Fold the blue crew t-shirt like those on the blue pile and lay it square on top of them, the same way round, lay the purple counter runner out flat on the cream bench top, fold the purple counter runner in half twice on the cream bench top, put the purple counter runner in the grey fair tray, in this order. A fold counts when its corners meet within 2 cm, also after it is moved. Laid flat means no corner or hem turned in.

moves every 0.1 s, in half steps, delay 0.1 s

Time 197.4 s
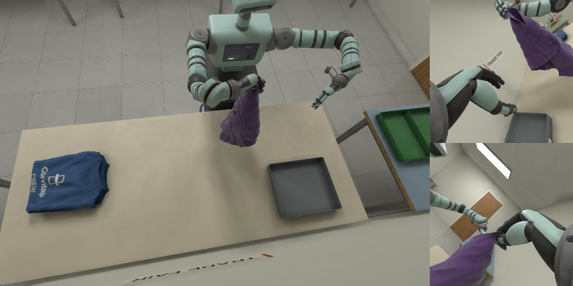C566 R554656377566570526566429525000t513535605i517542605m505541605e496693406 L631697389466586463559550563050t513492605i518429605m504429605e683690485

L498492502502500500500
hold
hold
hold
hold
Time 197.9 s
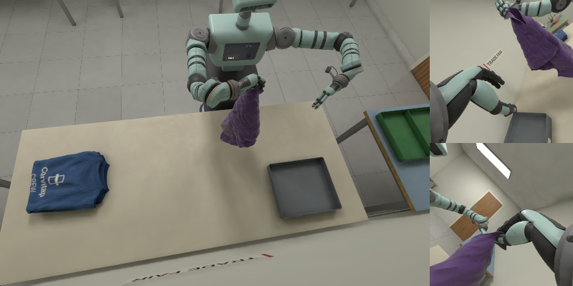C566 R554655377566571525566429525000t513535605i517542605m505541605e495692406 L631697388466587464559550564050t513492605i518429605m504429605e683691484

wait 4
R498496506 L496498502502500500500
R498496508500498500500 L494502500504500500500t500501500
R500496510 L494504500506500502500
R502496510500496500500 L492508498510500504500i500499500
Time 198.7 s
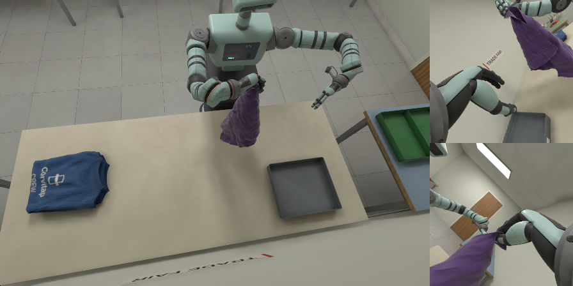C566 R554655378566571526566429525000t513535605i517542605m505541605e495693406 L631697388465587465559549564050t513492605i518429605m504429605e683691483

R502496512500494500500 L490510498512500504500
R502494514498494500500 L490512498514502504500t500501500m500499500
R504494516498494500500 L490516496516502506500
R504494516500492500500 L488518494518500508500t500501500i500499500m500499500
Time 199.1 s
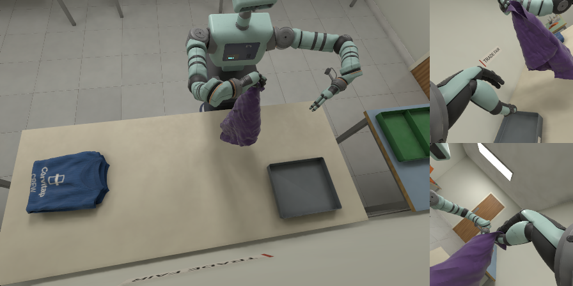C566 R555655380565571528565429528000t513535605i517542605m505541605e497692406 L629701387462589475558544569052t513493605i518428605m504428605e682693479

R504494518500492500500 L486520494520500508500
R506496520500492500500 L486520494522500506500t500501500i500498500m500499500
R508496522500490500500 L486520494522500508500i500499500
R508494524500490500500 L486522494522500508500t500502500i500499500m500498500
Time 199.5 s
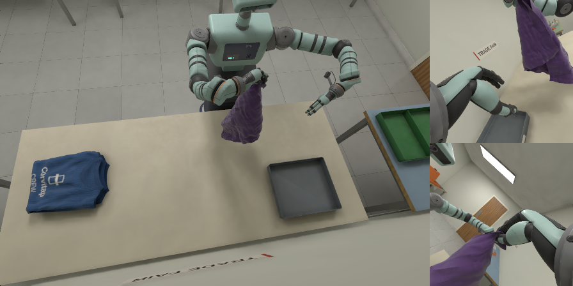C566 R557655383563571532563430532000t513535605i517542605m505541605e499692406 L627706386456589490555536575054t512494605i518427605m504428605e681696473

R508494524500490500500 L486522494522500508500
R508494524500488498500 L486522494522500508500i500499500
R508494522500488498500 L486522494522502508500
R508494522500490500500 L486522494522502508500t500501500i500499500m500499500
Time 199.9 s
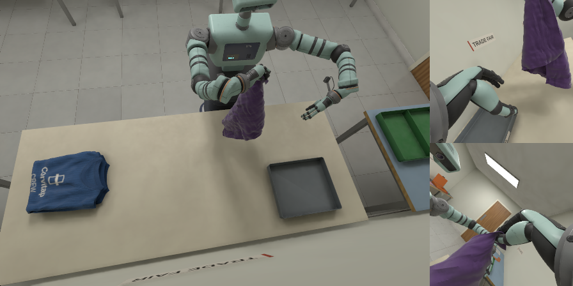C566 R559654388561571536561429537000t513535605i517542605m505541605e500692406 L624711385451587503554527580056t512495605i518427605m504426605e679698469

R508496524500490500500 L486524494522500506500
R508496524500490500500 L486522496522500506500t500502500i500498500m500499500
R508494522500490500500 L486522496520500508500t500501500
R508494524500488500500 L484524494520500508500t500501500m500499500
